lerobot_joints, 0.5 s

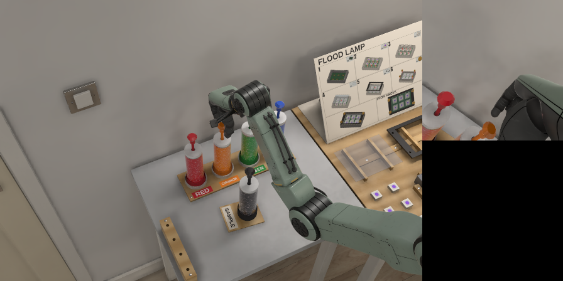R joints -28 41 100 -10 -103 9, 681 300 239, 4 1 -100, 97 22 4, 34, tips 19 18 149, 19 91 150, 8 53 83, -13 49 75. Torso joints 608. Camera -217 495 1339, 60 -11 -79, -21 -98 -2
{"j1.pos": -27.8, "j2.pos": 41.0, "j3.pos": 100.3, "j4.pos": -9.6, "j5.pos": -102.9, "j6.pos": 9.5, "grip.pos": 30, "thumb_x.pos": 19.0, "thumb_y.pos": 18.5, "thumb_z.pos": 148.7, "index_x.pos": 19.2, "index_y.pos": 90.8, "index_z.pos": 149.7, "middle_x.pos": 8.3, "middle_y.pos": 53.0, "middle_z.pos": 82.6, "ring_x.pos": -13.3, "ring_y.pos": 49.4, "ring_z.pos": 75.3, "t1.pos": 608.3}

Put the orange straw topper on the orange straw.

{"j1.pos": -27.8, "j2.pos": 41.4, "j3.pos": 100.4, "j4.pos": -9.6, "j5.pos": -103.4, "j6.pos": 9.4, "grip.pos": 28, "thumb_x.pos": 19.0, "thumb_y.pos": 19.5, "thumb_z.pos": 148.7, "index_x.pos": 19.0, "index_y.pos": 91.5, "index_z.pos": 149.5, "middle_x.pos": 7.6, "middle_y.pos": 52.8, "middle_z.pos": 89.8, "ring_x.pos": -13.4, "ring_y.pos": 49.0, "ring_z.pos": 79.5, "t1.pos": 608.4}
